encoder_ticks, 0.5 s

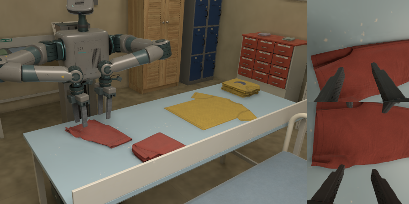R joints 93 50 -98 124 90 -82 -26, 493 -226 97, -1 5 -100, 98 17 0, 60. L joints 96 8 -101 111 -89 74 22, 468 -83 95, 1 -8 -100, 99 17 0, 60. Torso joints 665. Base. Camera 1773 -709 779, -74 54 -39, 58 81 3
3107,2623,934,3464,3067,1117,1749,60,3145,2141,898,3311,1030,2888,2301,60,665,0,0,2048

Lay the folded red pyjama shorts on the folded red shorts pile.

3035,2604,891,3458,2968,1174,1780,60,3077,2141,847,3306,935,2845,2312,60,666,0,0,2048
